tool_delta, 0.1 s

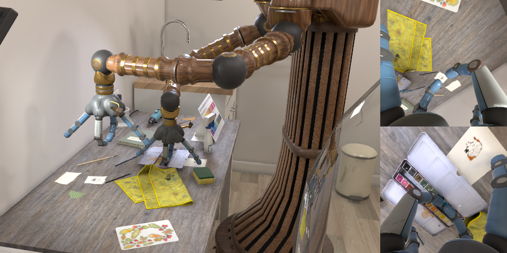R -75 732 1672, -2 99 15, -18 14 -97, 9, tips 0 -14 163, 136 0 165, 0 14 164, -136 0 166. L -274 530 1338, 0 100 1, -19 0 -98, 20, tips 0 20 163, 146 0 157, 0 -20 163, -146 0 157. Base. Camera 749, 1 33 95, 100 -3 0

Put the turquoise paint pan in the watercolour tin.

R500500501498501500491t500502499i500500500m500497498r495500496 L500500500500500500500t500500500m500500500r501500500 B500500500
